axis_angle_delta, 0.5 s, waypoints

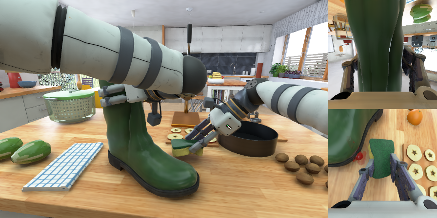R 609 -22 956, 12 66 -74, 98 6 21, 35. L 560 190 1113, 57 78 -26, -81 59 0, 83. Camera 155 12 1189, 96 13 -26, 14 -99 0

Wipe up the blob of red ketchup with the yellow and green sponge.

right position: -4.3 -0.1 1.6; rotation: 0.11 0.56 -0.82 8.3; gripper: 3.2
left position: -0.5 0.3 -0.3; gripper: 7.3
